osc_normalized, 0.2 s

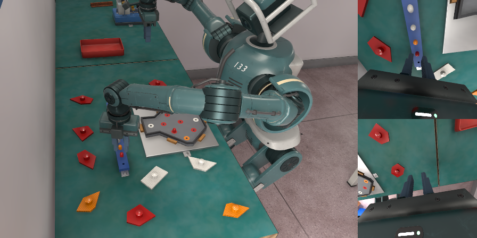R 329 -383 172, 0 0 -100, 1 -100 0, 22. L 515 124 56, 0 0 -100, -94 35 0, 22. Base. Camera 588 813 762, -27 -72 -64, -96 28 8

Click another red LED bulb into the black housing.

[0.000, 0.000, 0.000, 0.000, 0.000, 0.000, 0.61, 0.005, 0.003, -0.020, 0.003, 0.005, 0.010, 0.61, 0.000, 0.000, 0.000]
